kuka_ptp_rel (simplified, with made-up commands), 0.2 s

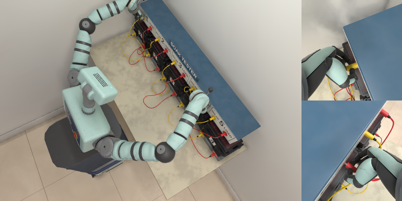R joints 136 68 -102 75 -103 100 -82, 662 -249 237, 31 56 -77, 6 -82 -57, 1, tips 15 29 89, 16 48 90, 6 37 53. L joints 138 78 -114 59 -100 98 -94, 668 441 237, 46 -46 -76, 12 -82 57, 0, tips 12 -30 88, 15 -49 90, 6 -38 53. Torso joints 110. Base. Camera 207 -456 1265, 20 32 -93, 87 -49 2

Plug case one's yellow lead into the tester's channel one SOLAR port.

R: GRIP(0.0)
L: PTP_REL {A1 0.16, A2 0.03, A3 0.00, A4 0.30, A5 -0.10, A6 0.08, A7 0.25}
L: GRIP(0.0)
